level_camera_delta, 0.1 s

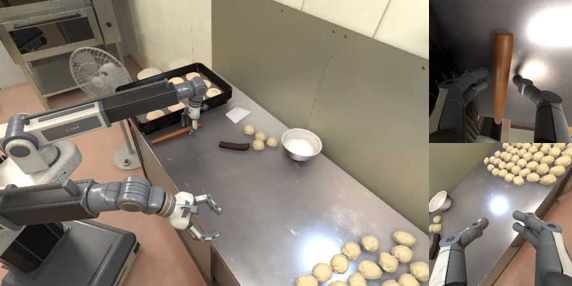R 5 652 331, 77 63 4, -20 31 -93, 41, tips 0 -30 146, 12 29 146, -12 29 146. L -126 831 915, -25 97 -2, 49 11 -87, 42, tips 0 30 146, 12 -29 146, -12 -29 147. Camera 854, 0 72 70, 100 0 0

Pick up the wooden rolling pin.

R500500499500500500501t500500500i500500500m500500500 L500512501500500501501t500500500i500500500m500500500
